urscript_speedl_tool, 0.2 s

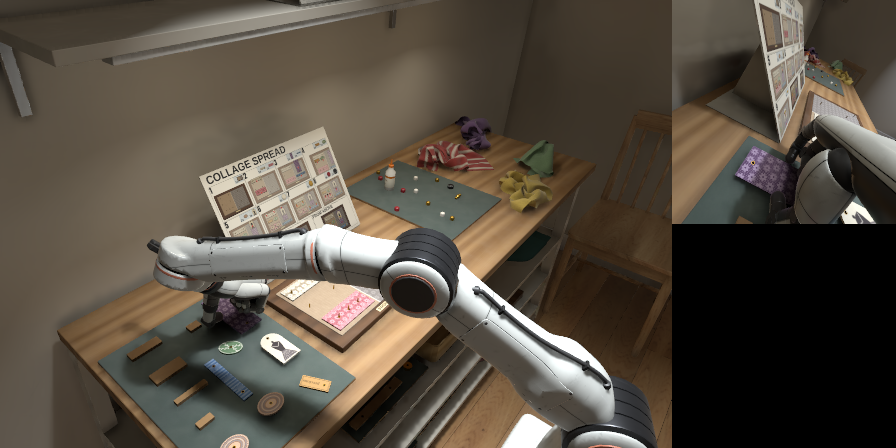R -212 772 820, -14 98 12, 66 0 75, 30, tips 23 31 158, 23 101 157, 9 62 97, -14 57 86, -30 57 78. Base. Camera 790, 1 54 84, 100 -3 0

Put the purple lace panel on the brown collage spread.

speedl(in_tool([0.008, -0.001, -0.049, 0.00, 0.00, 0.00]), a=5)
rq_move(227)
set_thumb([-0.002, 0.011, -0.004])
set_index([0.003, -0.012, -0.007])
set_middle([0.000, -0.001, -0.013])
set_ring([-0.004, 0.001, -0.013])
set_little([0.000, 0.002, -0.007])
set_base([0.000, 0.000, 0.00])
